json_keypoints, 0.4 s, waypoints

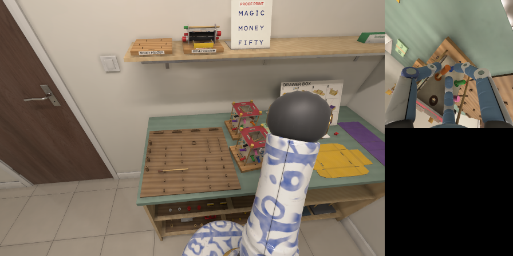R 494 -230 913, 46 -7 -88, -34 91 -25, 28, tips 0 -26 147, 17 10 147, -18 10 146. Base. Head -2 43. Camera 23 149 1563, 73 -2 -68, -3 -100 0
{"arm": {"points": [438.4, -222.1, 1019.2, 501.8, -252.1, 918.9, 485.8, -208.6, 907.2], "thumb": [0.0, -25.5, 146.6], "index": [17.3, 10.1, 146.8], "middle": [-17.6, 10.0, 146.5]}, "base": [0.0, 0.0, 0.000], "head": [-0.029, 0.753]}

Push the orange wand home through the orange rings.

{"arm": {"points": [389.7, -249.7, 1003.2, 471.2, -267.6, 913.9, 455.0, -225.3, 902.8], "thumb": [0.0, -21.5, 146.6], "index": [17.6, 10.4, 146.9], "middle": [-18.1, 10.4, 146.5]}, "base": [0.2, 0.0, 0.000], "head": [-0.030, 0.753]}
